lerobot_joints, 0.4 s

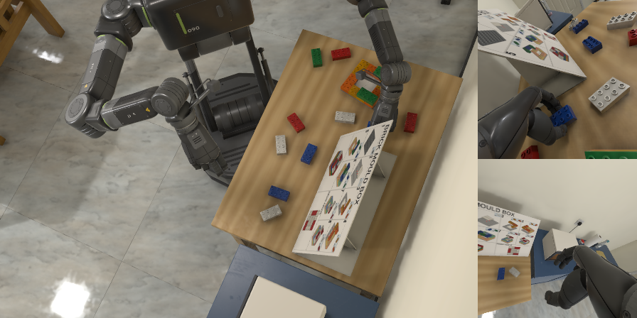R joints 96 28 -62 96 69 -96 46, 511 -80 447, 0 0 -100, 97 26 0, 54, tips 15 12 124, 23 81 125, 6 81 125, -10 40 66, -22 39 59. L joints 2 55 -9 87 79 -53 -42, 413 422 19, 0 0 -100, -82 58 0, 25, tips 15 -26 124, 23 -66 125, 6 -66 125, -10 -41 62, -21 -40 56. Torso joints 354. Base. Camera 1061 42 1801, -36 -4 -93, 27 95 -15
{"right_j1.pos": 95.7, "right_j2.pos": 28.4, "right_j3.pos": -62.4, "right_j4.pos": 95.6, "right_j5.pos": 68.5, "right_j6.pos": -95.6, "right_j7.pos": 46.2, "right_grip.pos": 57, "right_thumb_x.pos": 14.8, "right_thumb_y.pos": 12.0, "right_thumb_z.pos": 124.3, "right_index_x.pos": 23.5, "right_index_y.pos": 81.3, "right_index_z.pos": 125.1, "right_middle_x.pos": 5.8, "right_middle_y.pos": 81.3, "right_middle_z.pos": 125.3, "right_ring_x.pos": -9.8, "right_ring_y.pos": 40.2, "right_ring_z.pos": 66.0, "right_little_x.pos": -21.6, "right_little_y.pos": 39.4, "right_little_z.pos": 59.4, "left_j1.pos": 2.2, "left_j2.pos": 55.2, "left_j3.pos": -9.1, "left_j4.pos": 86.9, "left_j5.pos": 79.1, "left_j6.pos": -52.8, "left_j7.pos": -42.0, "left_grip.pos": 26, "left_thumb_x.pos": 15.2, "left_thumb_y.pos": -25.9, "left_thumb_z.pos": 124.2, "left_index_x.pos": 23.0, "left_index_y.pos": -66.3, "left_index_z.pos": 125.5, "left_middle_x.pos": 5.6, "left_middle_y.pos": -66.2, "left_middle_z.pos": 124.8, "left_ring_x.pos": -10.1, "left_ring_y.pos": -40.6, "left_ring_z.pos": 62.0, "left_little_x.pos": -20.8, "left_little_y.pos": -39.6, "left_little_z.pos": 56.2, "t1.pos": 354.0, "forward.pos": 0.0, "left.pos": 0.0, "turn_left.pos": 0.0}

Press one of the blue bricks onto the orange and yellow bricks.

{"right_j1.pos": 95.7, "right_j2.pos": 28.5, "right_j3.pos": -62.3, "right_j4.pos": 95.7, "right_j5.pos": 68.5, "right_j6.pos": -95.6, "right_j7.pos": 46.2, "right_grip.pos": 56, "right_thumb_x.pos": 15.3, "right_thumb_y.pos": 11.8, "right_thumb_z.pos": 124.2, "right_index_x.pos": 23.5, "right_index_y.pos": 81.5, "right_index_z.pos": 125.1, "right_middle_x.pos": 6.1, "right_middle_y.pos": 81.0, "right_middle_z.pos": 125.0, "right_ring_x.pos": -9.9, "right_ring_y.pos": 40.2, "right_ring_z.pos": 65.8, "right_little_x.pos": -21.7, "right_little_y.pos": 39.5, "right_little_z.pos": 59.3, "left_j1.pos": -2.2, "left_j2.pos": 60.8, "left_j3.pos": -4.4, "left_j4.pos": 95.2, "left_j5.pos": 78.5, "left_j6.pos": -53.5, "left_j7.pos": -31.7, "left_grip.pos": 11, "left_thumb_x.pos": 19.2, "left_thumb_y.pos": -60.9, "left_thumb_z.pos": 110.1, "left_index_x.pos": 20.6, "left_index_y.pos": -46.5, "left_index_z.pos": 118.6, "left_middle_x.pos": 5.2, "left_middle_y.pos": -48.7, "left_middle_z.pos": 117.8, "left_ring_x.pos": -10.0, "left_ring_y.pos": -41.1, "left_ring_z.pos": 57.8, "left_little_x.pos": -20.7, "left_little_y.pos": -39.7, "left_little_z.pos": 53.9, "t1.pos": 354.0, "forward.pos": -0.1, "left.pos": -0.1, "turn_left.pos": 0.0}
